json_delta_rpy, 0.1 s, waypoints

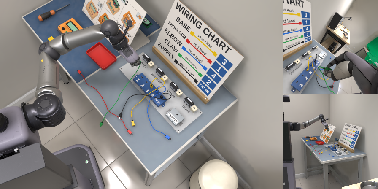R 188 -555 266, 7 -24 -97, -96 -27 0, 2, tips 12 29 104, 13 50 105, 6 37 55, -8 36 48. Base. Camera -395 -319 1286, 38 -18 -91, -38 -93 2

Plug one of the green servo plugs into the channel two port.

{"arm": {"position": {"x": -3.0, "y": 22.9, "z": 54.3}, "rotation": {"roll": 4.9, "pitch": 1.3, "yaw": -0.5}, "grip": 0.00, "thumb": {"thumb_x": 1.0, "thumb_y": 9.7, "thumb_z": -3.1}, "index": {"index_x": 1.2, "index_y": -9.0, "index_z": -3.3}, "middle": {"middle_x": 0.0, "middle_y": -0.1, "middle_z": -0.3}, "ring": {"ring_x": 0.0, "ring_y": 0.1, "ring_z": -0.2}}, "base": {"forward": -0.1, "left": -0.1, "turn_left": 0.0}}
